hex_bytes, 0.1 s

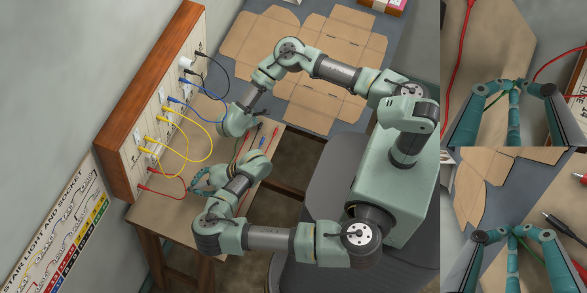R 96 1646 1071, 28 69 66, -26 72 -64, 7, tips 0 -13 147, 11 3 143, -10 3 143. L -82 1597 756, -78 63 1, -54 -65 -53, 8, tips 0 14 147, 10 -5 144, -9 -5 144. Base. Camera 1660, 0 87 49, 100 0 0

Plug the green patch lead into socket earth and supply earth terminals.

8057A27A3800800800FFF800800800800800800800800800800800800800800800FFF800800800800800800800800800800800800
